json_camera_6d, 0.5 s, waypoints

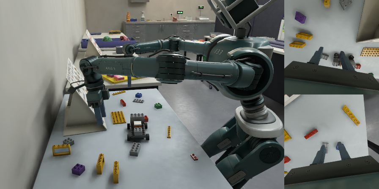R -76 -66 1386, 0 94 35, -5 -35 93, 40. L -157 90 887, 13 93 35, 2 -35 93, 54. Base. Camera 533, 0 -93 -36
{"right": {"position": [-0.076, -0.066, 1.386], "rotation": [-0.999, 0.023, -0.047, -0.052, -0.351, 0.935], "gripper": 0.040}, "left": {"position": [-0.157, 0.090, 0.887], "rotation": [-0.992, 0.113, 0.064, 0.020, -0.354, 0.935], "gripper": 0.054}, "base": [0.000, 0.000, 0.000]}

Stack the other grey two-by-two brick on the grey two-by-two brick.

{"right": {"position": [-0.076, -0.065, 1.386], "rotation": [-0.999, 0.023, -0.046, -0.052, -0.351, 0.935], "gripper": 0.040}, "left": {"position": [-0.193, 0.120, 0.890], "rotation": [-0.628, 0.459, -0.629, -0.768, -0.235, 0.595], "gripper": 0.054}, "base": [0.000, 0.000, 0.000]}
